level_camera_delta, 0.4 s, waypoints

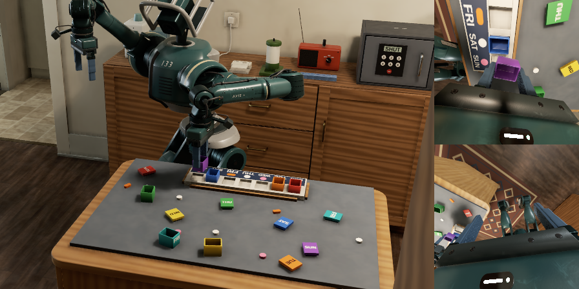R -425 609 1842, 0 100 0, -54 0 84, 110. L -31 805 1593, 0 100 0, -37 0 -93, 45. Base. Camera 905, 1 43 90, 100 -3 0

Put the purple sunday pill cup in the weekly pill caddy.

R500500500 L490532523501481501496 B500500500
